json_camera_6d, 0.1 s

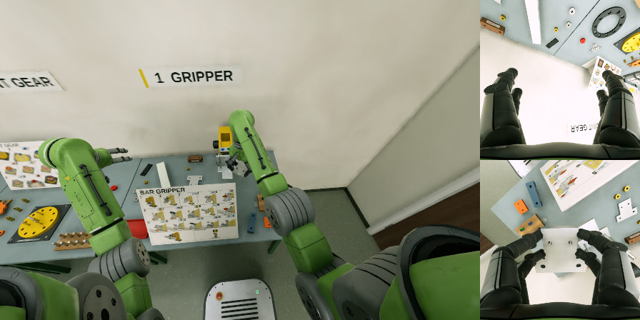R 4 40 725, -1 66 75, -89 -35 29, 49, tips 18 -32 146, 18 33 146, -18 33 146, -18 -33 146. L -523 12 636, -37 11 92, -81 44 -38, 126, tips 18 74 147, 18 -74 147, -18 -74 147, -18 74 147. Base. Camera 1649, 0 -65 -76
{"right": {"position": [0.004, 0.040, 0.725], "rotation": [-0.455, 0.663, -0.594, -0.890, -0.348, 0.293], "gripper": 0.049, "thumb": [0.018, -0.032, 0.146], "index": [0.018, 0.033, 0.146], "middle": [-0.018, 0.033, 0.146], "ring": [-0.018, -0.033, 0.146]}, "left": {"position": [-0.523, 0.012, 0.636], "rotation": [0.445, 0.892, 0.075, -0.814, 0.438, -0.381], "gripper": 0.126, "thumb": [0.018, 0.074, 0.147], "index": [0.018, -0.074, 0.147], "middle": [-0.018, -0.074, 0.147], "ring": [-0.018, 0.074, 0.147]}, "base": [0.000, 0.000, 0.000]}

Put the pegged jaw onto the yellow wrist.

{"right": {"position": [-0.013, 0.039, 0.717], "rotation": [-0.318, 0.712, -0.626, -0.948, -0.246, 0.202], "gripper": 0.034, "thumb": [0.018, -0.009, 0.139], "index": [0.018, -0.001, 0.134], "middle": [-0.018, -0.001, 0.134], "ring": [-0.018, 0.002, 0.134]}, "left": {"position": [-0.523, 0.012, 0.636], "rotation": [0.445, 0.892, 0.075, -0.814, 0.438, -0.381], "gripper": 0.126, "thumb": [0.018, 0.074, 0.147], "index": [0.018, -0.074, 0.147], "middle": [-0.018, -0.074, 0.147], "ring": [-0.018, 0.074, 0.147]}, "base": [0.000, 0.000, 0.000]}
